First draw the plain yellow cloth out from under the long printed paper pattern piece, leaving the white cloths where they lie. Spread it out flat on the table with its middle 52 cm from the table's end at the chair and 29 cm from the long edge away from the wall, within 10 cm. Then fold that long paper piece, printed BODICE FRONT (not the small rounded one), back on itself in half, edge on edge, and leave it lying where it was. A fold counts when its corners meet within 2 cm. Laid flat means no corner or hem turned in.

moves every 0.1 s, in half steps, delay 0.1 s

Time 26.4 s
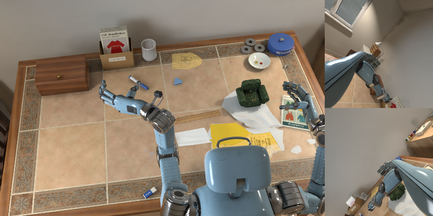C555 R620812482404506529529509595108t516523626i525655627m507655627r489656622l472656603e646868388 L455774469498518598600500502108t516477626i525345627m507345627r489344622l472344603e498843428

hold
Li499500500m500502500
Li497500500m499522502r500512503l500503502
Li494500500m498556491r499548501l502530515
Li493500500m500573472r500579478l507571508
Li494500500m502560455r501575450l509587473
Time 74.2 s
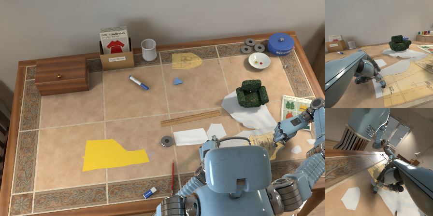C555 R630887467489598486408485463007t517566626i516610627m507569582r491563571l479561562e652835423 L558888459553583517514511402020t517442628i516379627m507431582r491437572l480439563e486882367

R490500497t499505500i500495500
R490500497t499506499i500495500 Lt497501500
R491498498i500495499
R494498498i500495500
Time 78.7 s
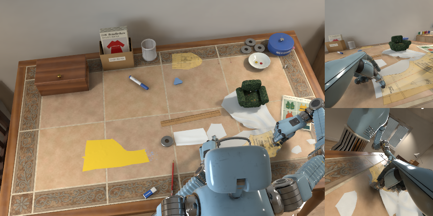C555 R628886466488598486409484463000t518576627i518599628m507570572r490563564l479561556e653835421 L558888459553583517514511402020t516442627i516379627m507431582r491437572l480439563e486882367

R506496502t499494500i499511500m500500506r500500503 Lt496504499
R506494502t499494500m500501503r500500503
Rt500497500m500500505l501500502
R502496501r500500503
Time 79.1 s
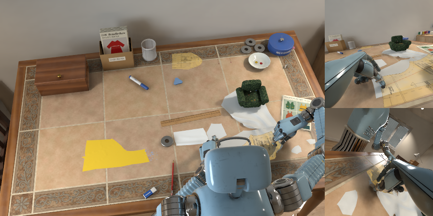C555 R629885467488598486409484463005t516568627i517610628m507570579r491563569l479560562e653834422 L558888459553583517514511402020t516442627i516379627m507431582r491437572l480439563e486882367

R502496501t500501500r500500502
hold
Rt500504498
R500500500t499502499
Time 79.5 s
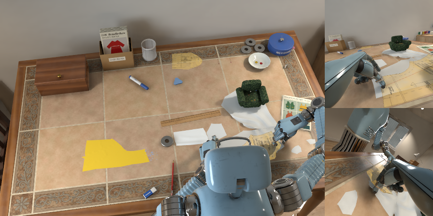C555 R629884467488598486409484463006t517567627i517610628m507571582r491563571l479560563e653834422 L558888459553583517514511402020t516442627i516379627m507431582r491437572l480439563e486882367

Rt499501499
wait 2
R496498499498502499500t499503501i500495500
R494498498500502497500t499506500
R495498496t499506499
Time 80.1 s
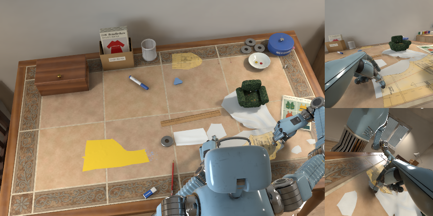C555 R629884467489598486408485464002t517569627i517607628m507570582r491563571l479560563e654834421 L558888459553583517514511402020t516442627i516379627m507431582r491437572l480439563e486882367

R497500495t499505499i500495500
R498502496 Lt497504499
R498504496i500495500
R501504496i500495500e504496498
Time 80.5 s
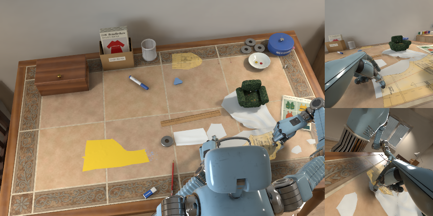C555 R628884466489598486408485464000t518575627i517604628m507568582r491563571l479560563e655835420 L558888459553583517514511402020t516442627i516379627m507431582r491437572l480439563e486882367

R503504497t498504500i500495500e504494501
R503502500t498505500i501495500
R502504501i501494500
R500502500t498501500
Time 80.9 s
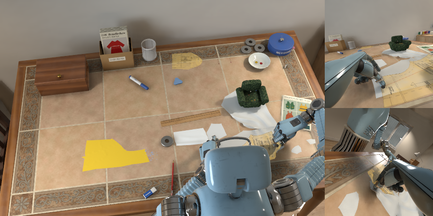C555 R629885465489598486408485464000t518579627i518599628m507570582r491563571l479560563e655834420 L558888459553583517514511402020t516442627i516379627m507431582r491437572l480439563e486882367

Rt498506498i500494500 Lt497505499
Ri500494500
Ri500494500
Rt498505498i501494499 Lt496505499
